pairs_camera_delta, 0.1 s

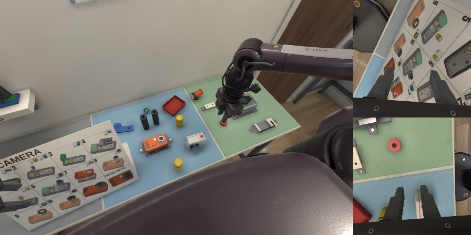R 191 -7 660, 0 54 84, 31 80 -52, 25. L -449 224 453, 13 40 91, -76 -55 35, 57. Base. Camera 718, 0 -54 -84

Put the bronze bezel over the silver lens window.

R: position x=+0 y=+0 z=+0 | L: position x=-55 y=+34 z=-8 rotation rx=-0.6 ry=-5.3 rz=-8.2 | base forward=+0 left=+0 turn_left=+0.0
